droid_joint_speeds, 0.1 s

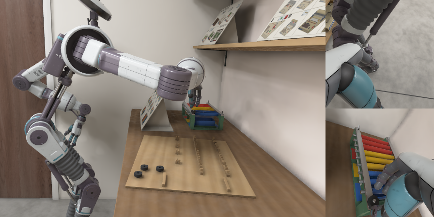R joints 93 61 -70 118 68 -60 21, 678 -192 979, 0 0 -100, 81 59 0, 36, tips 21 30 153, 34 86 154, 9 86 154. L joints -34 35 8 128 50 -87 -62, -4 355 619, -53 33 -78, -1 92 40, 119, tips 21 14 152, 30 -130 154, 6 -130 154. Torso joints 455. Base. Camera -115 -1417 1280, 42 88 -23, 91 -42 6

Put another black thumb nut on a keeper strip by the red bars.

[-0.13, 0.44, 0.07, 0.28, 0.22, 0.15, -0.24, 0.69, 0.000, 0.000, 0.000, 0.000, 0.000, 0.000, 0.000, 0.000, 0.000, 0.01, 0.00, 0.00, 0.00, 0.00, -0.01, 0.01, 0.00, 0.000, 0.000, 0.000, 0.000, 0.000, 0.000, 0.000, 0.000, 0.000, 0.000, 0.000, 0.000, 0.00]
